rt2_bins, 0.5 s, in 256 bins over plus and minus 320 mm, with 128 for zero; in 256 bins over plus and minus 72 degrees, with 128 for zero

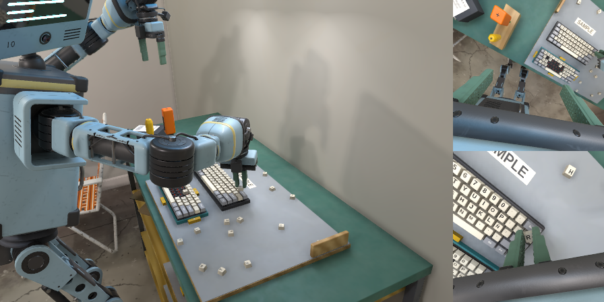R 481 -432 943, 13 8 -99, 57 -82 1, 14. L 426 -70 1316, 0 0 -100, 0 -100 0, 110. Base. Camera -163 -1144 1516, 58 70 -43, 75 -66 -5

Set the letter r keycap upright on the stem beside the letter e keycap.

0 103 178 132 128 127 70 234 128 128 128 128 128 128 0 128 128 128
